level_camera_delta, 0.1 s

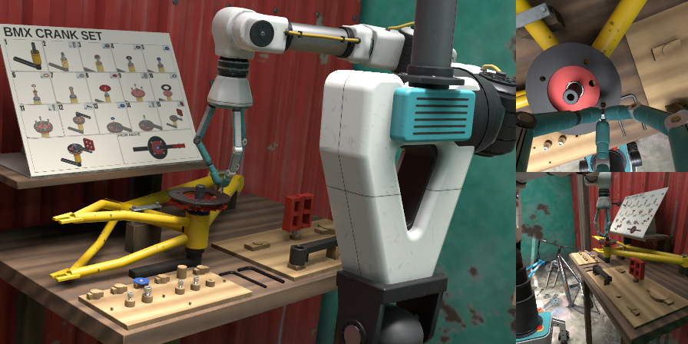R -31 352 1479, 0 100 0, 100 0 -7, 5, tips 0 -8 199, 8 5 199, -8 5 199. Base. Camera 531, 2 22 98, 99 -11 0

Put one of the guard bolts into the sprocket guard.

R500502504501480500495t500505498i493496497m508496497 B500500500
